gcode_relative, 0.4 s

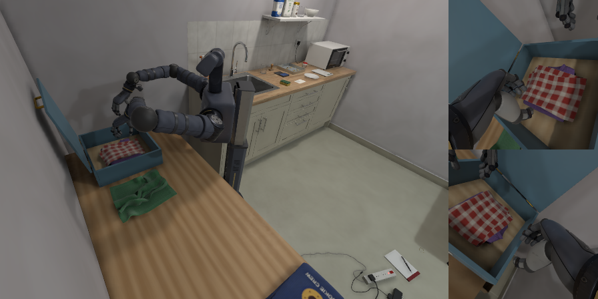R 600 -132 992, 0 0 -100, 71 71 0, 39, tips 15 20 125, 21 74 125, 4 74 125, -13 74 121, -27 77 109. L 531 89 993, 0 0 -100, -100 9 0, 40, tips 15 -19 124, 21 -74 125, 4 -74 125, -13 -75 122, -27 -77 109. Base. Camera 110 1081 1690, -10 -78 -62, -99 6 9

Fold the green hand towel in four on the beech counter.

T1 G91 G1 X0.7 Y1.8 Z-0.5 A0.0 B0.0 C0.0 S39.3
T2 G91 G1 X-0.3 Y0.9 Z0.7 A0.0 B0.0 C0.0 S39.8
M100 (base) -8.8 -0.5 6.4
